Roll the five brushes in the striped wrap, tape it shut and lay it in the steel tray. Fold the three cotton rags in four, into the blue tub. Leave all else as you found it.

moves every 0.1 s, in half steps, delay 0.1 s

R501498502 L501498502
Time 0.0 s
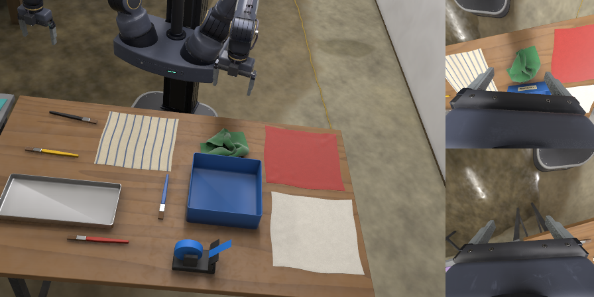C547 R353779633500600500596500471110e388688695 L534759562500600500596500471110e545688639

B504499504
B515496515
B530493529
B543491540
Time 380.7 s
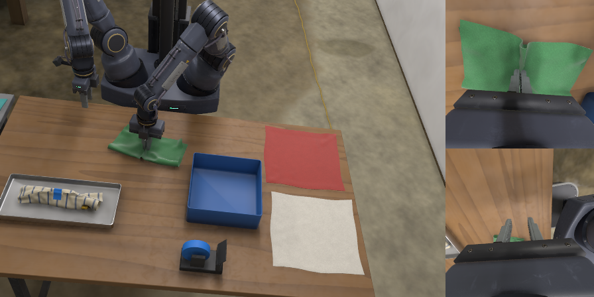C547 R410789561500600500512500599034e388684621 L465812535500600500598500481003e509697567

L503504503500500500497
hold
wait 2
L503500503
L503492503
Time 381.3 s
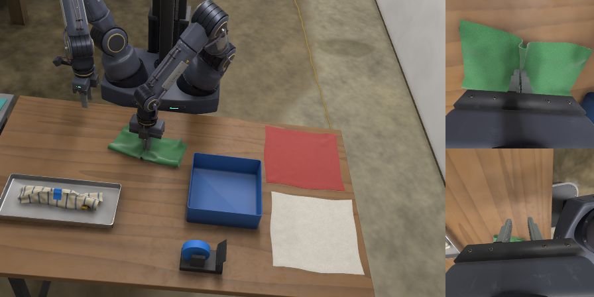C547 R410789561500600500512500599034e388684621 L465812535500600500598500481002e509697567

L501482502
L501474502
L501470502
L501470502
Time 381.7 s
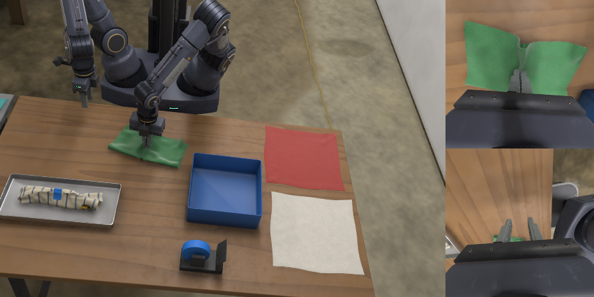C547 R410789561500600500512500599034e388684621 L465808535500600500598500481002e511695569

L500478500
L500486500
L500492500
L501496502
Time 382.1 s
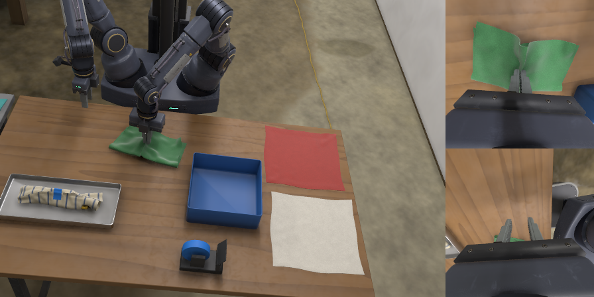C547 R410789561500600500512500599034e388684621 L465804535500600500598500480002e512693570

hold
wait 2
L501494502
L501488502
L501478502
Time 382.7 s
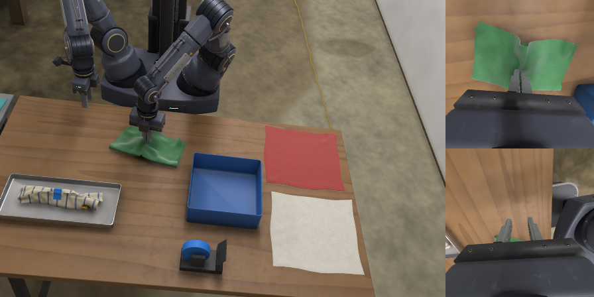C547 R410789561500600500512500599034e388684621 L465803535500600500598500481002e512693571

L501472502
L500470503
L501468502
L501468502
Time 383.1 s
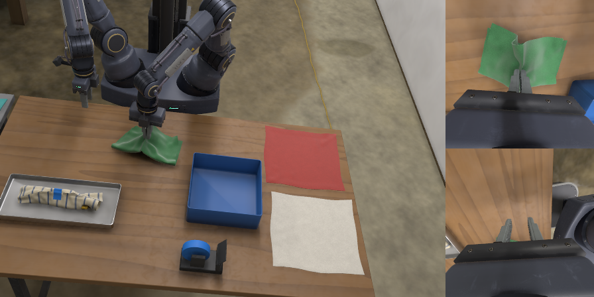C547 R410789561500600500512500599034e388684621 L465797535500600500598500481002e515691574

L501470502
L501478502
L501486502
L501492502
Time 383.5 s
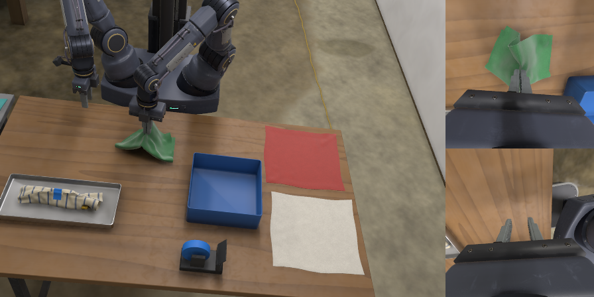C547 R410789561500600500512500599034e388684621 L465792535500600500598500481002e516689576

hold
hold
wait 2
L501502502
L501508502
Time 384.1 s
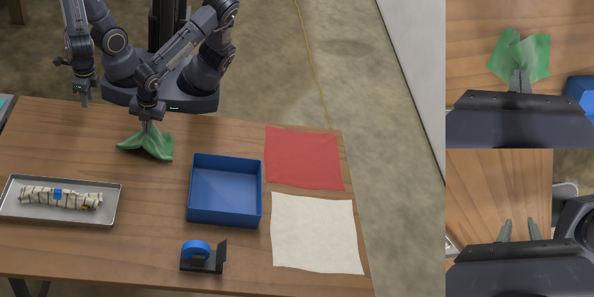C547 R410789561500600500512500599034e388684621 L465792535500600500598500480002e516689576

L501514502
L501518502
L501522502
L501526502
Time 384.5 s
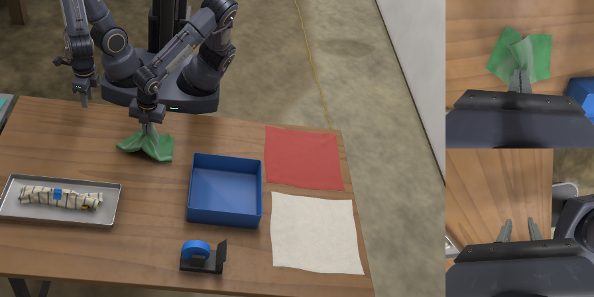C547 R410789561500600500512500599034e388684621 L465796535500600500598500480002e515691574

L501528502
L501528502
L501528502
L501526502
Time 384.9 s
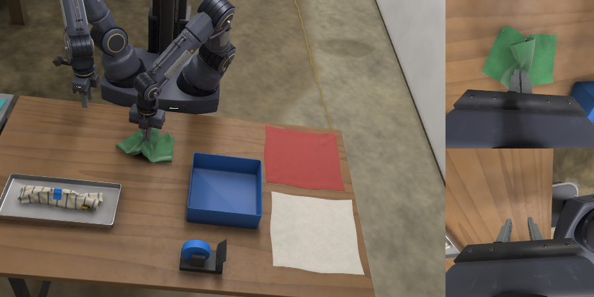C547 R410789561500600500512500599034e388684621 L465803535500600500598500481002e512693571

L501524502
L501522502
L501522502
L501522502
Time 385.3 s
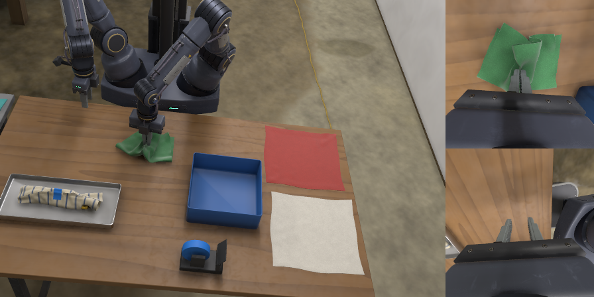C547 R410789561500600500512500599034e388684621 L465808535500600500598500481002e510695569

L501518502
L501516502
L503514503
L501512502
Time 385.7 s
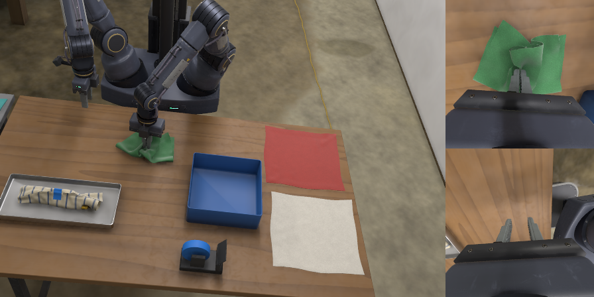C547 R410789561500600500512500599034e388684621 L465812535500600500598500481002e509696567

L501508502
L501508502
hold
hold
L500508503499500498514
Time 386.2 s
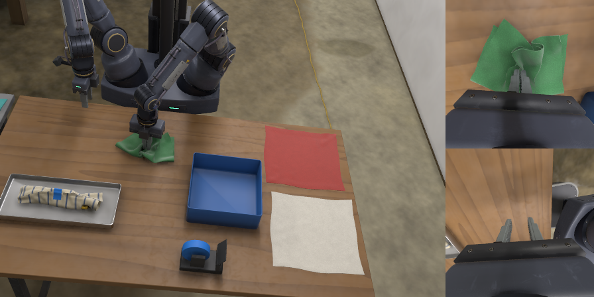C547 R410789562500600500512500599034e388684620 L465812535500600500598500481002e509697567

L500508503499500498508
hold
hold
L504506502500500500508
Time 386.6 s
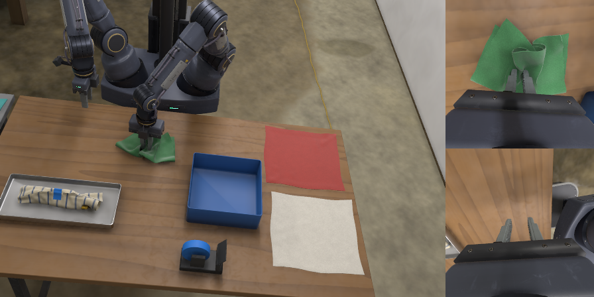C547 R410789562500600500512500599034e388684621 L465812535501600500598499480011e508697567

L504506502
hold
hold
hold
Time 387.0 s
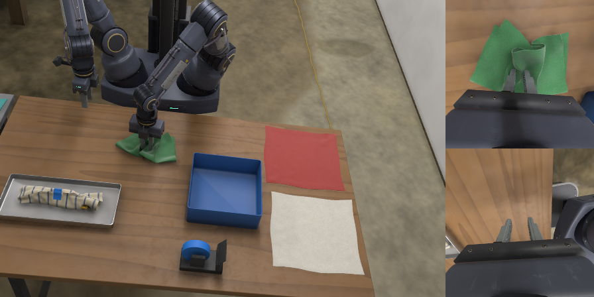C547 R410789561500600500512500599034e388684621 L465812535501600500598499480020e508697567

hold
L503506503500500500513
hold
L503506503500500500512
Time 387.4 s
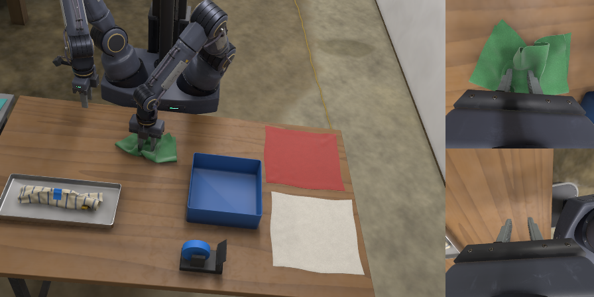C547 R410789561500600500512500599034e388684621 L465812535500600500598500480032e508697567

hold
hold
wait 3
R512500498500506500508 L503488503500500500505
R525502495500514500516 L503470503500500500508
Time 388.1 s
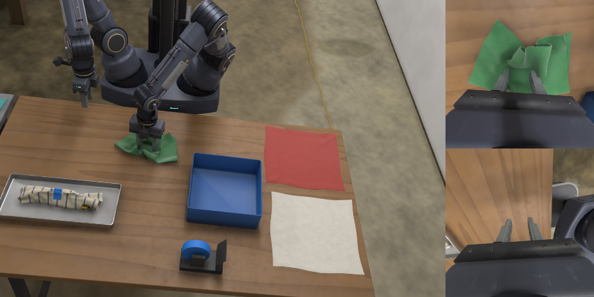C547 R410789561500600500512500599034e387684620 L465812535500600500598500480043e509696568

R535504491500516500500 L501454502
R539504488500516500520 L501450502500502500505
R536506487500514500500 L504462502500510500500
R535506489500512500504 L508476501500522500504
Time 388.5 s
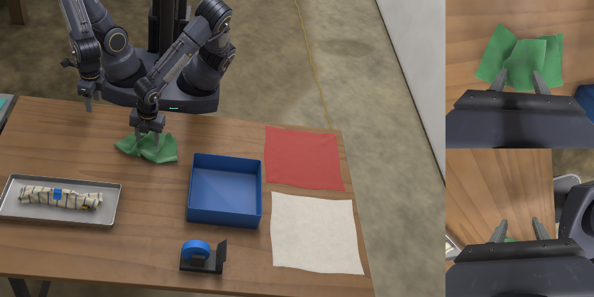C547 R418790559500600500525500597054e382687612 L466802535500600500597500477054e513693572

R532506491500512500500 L518484500500528500500
R531506490500512500504e485516460 L526486499500528500504
R529506491500512500500e488516461 L530488501500528500500
R529506491498512501504e494514463 L534490503500528500504
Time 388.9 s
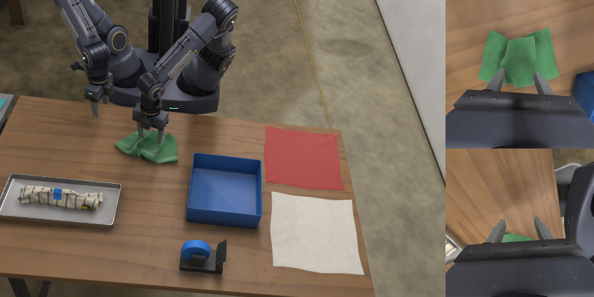C547 R424792556500600500533500595062e379691603 L469800535500600500591500460062e518691573

R528506492498512501500e499510464 L535492501500528500500
R526506494500512500504 L534494500500528500504
R526506494500510500500 L530496501500528500500
R526506494499510498500 L527496501500528500500
